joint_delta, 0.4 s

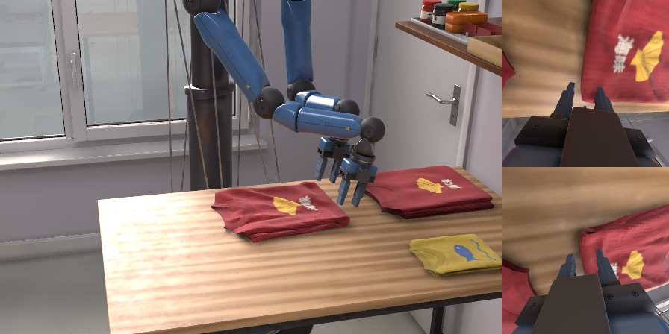R joints -20 31 59 -10 -102 47, 556 -85 66, -13 -22 -97, -47 -85 26, 40. L joints -25 5 97 15 -103 -2, 404 5 66, -13 -22 -97, -48 -84 26, 40. Torso joints 765. Base. Camera 1601 -1610 944, -63 67 -39, 72 69 1

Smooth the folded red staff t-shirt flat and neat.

R499497480501521518500 L494497480501524497500 B500500500
